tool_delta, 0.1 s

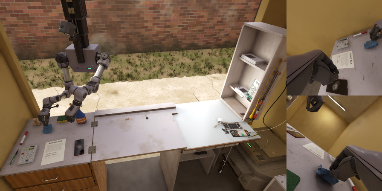R -817 1015 1036, 9 81 -57, 12 -58 -81, 0, tips 14 38 125, 21 51 126, 5 50 127, -12 43 56, -28 40 51. L -528 875 940, 0 100 0, 69 0 73, 0, tips 14 -43 124, 21 -53 126, 5 -51 125, -12 -41 60, -27 -39 55. Base. Camera 1086, 0 57 82, 100 0 0

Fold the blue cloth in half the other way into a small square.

R499482498500500500500t502522492i499488495m500489494r500499501l500499501 L500500500t500497499i500502499m500500500r500500500l500500500 B500500500
